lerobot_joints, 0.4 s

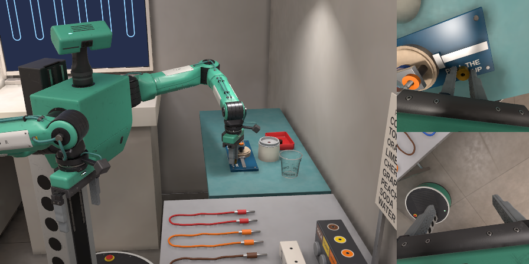R joints 12 109 2 106 112 -98 16, 424 -549 255, 0 0 -100, 0 -100 0, 110. L joints 96 57 -104 114 89 -80 53, 524 279 26, 0 0 -100, -7 -100 0, 24. Torso joints 566. Base. Camera 1022 -1252 812, -36 85 -38, 92 38 -2
{"right_j1.pos": 11.7, "right_j2.pos": 108.9, "right_j3.pos": 1.6, "right_j4.pos": 105.7, "right_j5.pos": 111.7, "right_j6.pos": -97.7, "right_j7.pos": 15.5, "right_grip.pos": 100, "left_j1.pos": 96.1, "left_j2.pos": 56.9, "left_j3.pos": -104.0, "left_j4.pos": 114.0, "left_j5.pos": 89.2, "left_j6.pos": -80.2, "left_j7.pos": 52.6, "left_grip.pos": 21, "t1.pos": 566.5, "forward.pos": 0.0, "left.pos": 0.0, "turn_left.pos": 0.0}

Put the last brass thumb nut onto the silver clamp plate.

{"right_j1.pos": 11.7, "right_j2.pos": 109.0, "right_j3.pos": 1.7, "right_j4.pos": 105.6, "right_j5.pos": 111.9, "right_j6.pos": -97.8, "right_j7.pos": 15.5, "right_grip.pos": 100, "left_j1.pos": 100.4, "left_j2.pos": 57.4, "left_j3.pos": -103.9, "left_j4.pos": 114.3, "left_j5.pos": 92.8, "left_j6.pos": -82.8, "left_j7.pos": 62.9, "left_grip.pos": 0, "t1.pos": 564.7, "forward.pos": 0.0, "left.pos": 0.0, "turn_left.pos": 0.0}
